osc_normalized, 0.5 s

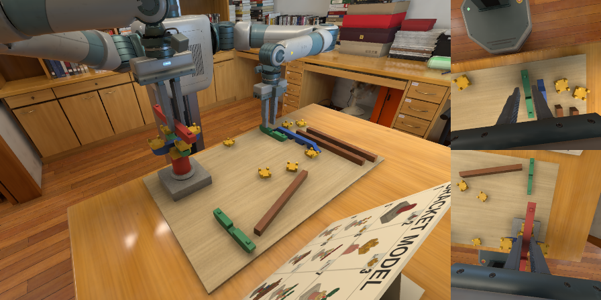R 520 -241 974, 0 0 -100, -2 -100 0, 17. L 445 169 805, 0 0 -100, 1 100 0, 30. Base. Camera 1012 -413 1223, -70 45 -56, 58 81 -7

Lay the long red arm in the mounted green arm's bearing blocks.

[-0.001, 0.001, -0.034, 0.000, 0.000, 0.000, 0.87, 0.000, 0.000, 0.000, 0.000, 0.000, 0.000, 0.54, 0.000, 0.000, 0.000]
